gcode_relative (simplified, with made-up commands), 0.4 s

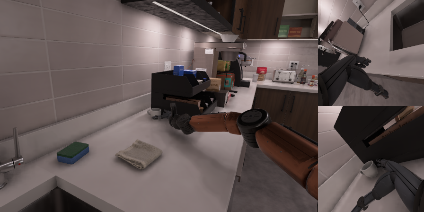R 154 -959 53, 76 -63 -12, -64 -76 -8, 81, tips 13 -31 89, 21 116 86, 4 118 95, -14 116 88. L 537 51 110, 0 0 -100, -100 0 0, 81, tips 13 10 103, 18 -89 104, 3 -89 105, -11 -90 102. Camera 417 -61 372, -28 -92 -28, -96 28 3

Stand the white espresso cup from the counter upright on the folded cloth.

T1 G91 G1 X1.7 Y-15.2 Z-4.2 A0.8 B0.6 C0.1 S80.6
T2 G91 G1 X0.0 Y-0.1 Z0.0
